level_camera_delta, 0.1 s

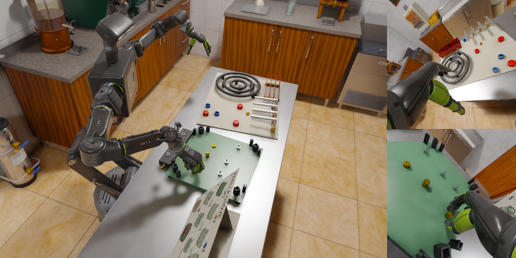R 25 998 884, -1 100 0, 98 1 -19, 25, tips 15 26 124, 24 67 126, 6 67 125, -10 40 66, -22 39 59. L 51 779 1567, 0 100 0, -100 0 3, 96, tips 15 12 123, 21 -106 124, 4 -106 125, -13 -107 122, -28 -104 102. Base. Camera 1948, 2 65 76, 100 -3 0

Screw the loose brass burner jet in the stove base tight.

R501500500501460499499t500500500i500500500m500500500r500500500l500500500 L500500500 B500500500
